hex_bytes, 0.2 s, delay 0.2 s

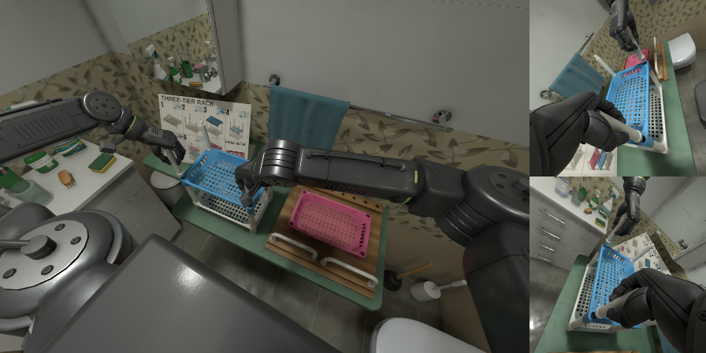R -43 424 286, 0 100 -1, -65 1 76, 10, tips 13 28 104, 20 49 105, 4 52 105, -9 36 47, -18 35 43. L -270 423 391, 0 100 -1, -97 0 -23, 10, tips 13 -28 104, 19 -51 105, 6 -51 105, -9 -36 47, -18 -35 43. Base. Head 28 52. Camera 707, 0 79 62, 100 0 0

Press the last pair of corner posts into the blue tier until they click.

80280386A800800800FFF80080080080080080080080080080080080080080080080580686D800800800FFF800800800800800800800800800800800800800800800800800800800800
